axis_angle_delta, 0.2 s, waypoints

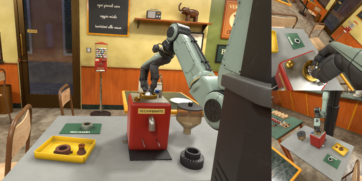R 470 246 261, 0 0 -100, 74 67 1, 13, tips 20 40 148, 31 72 150, 8 72 150, -13 51 67. Camera -325 216 418, 97 11 -21, 12 -99 5

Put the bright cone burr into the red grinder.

position: 0.0 0.0 -0.1; rotation: -0.35 0.94 0.05 0.3; gripper: 1.6; thumb: 0.0 -0.1 0.0; index: 0.0 0.2 0.0; middle: 0.0 0.1 0.0; ring: 0.0 0.0 0.0
